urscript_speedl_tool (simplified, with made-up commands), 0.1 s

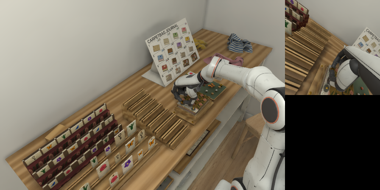R 183 768 837, 0 100 -1, -70 0 72, 1, tips 25 51 154, 26 81 156, 9 64 89, -14 61 80, -32 60 72. Base. Camera 1634, -2 65 76, 100 3 0

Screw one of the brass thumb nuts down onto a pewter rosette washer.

speedl(in_tool([-0.003, -0.003, 0.004, 0.01, -0.01, 0.78]), a=5)
rq_move(255)
set_thumb([0.000, 0.000, 0.000])
set_index([0.000, 0.000, 0.000])
set_middle([0.000, 0.000, 0.000])
set_ring([0.000, 0.000, 0.000])
set_little([0.000, 0.000, 0.000])
set_base([0.000, 0.000, 0.00])
